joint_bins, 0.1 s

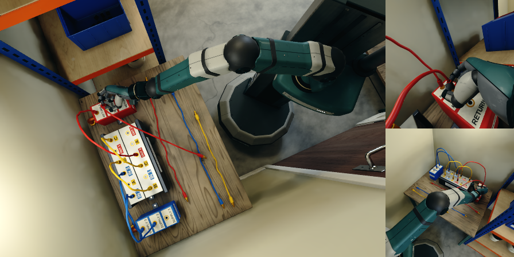R joints 60 60 76 -27 70, 496 -682 130, 84 -32 -44, -32 -94 7, 0, tips 19 36 105, 19 57 108, 6 45 63. Torso joints 657. Base. Camera 522 -269 1032, -11 -6 -99, -42 91 -1

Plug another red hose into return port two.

128 128 127 129 128 0 127 126 130 128 128 128 128 128 128 128 128 128 128
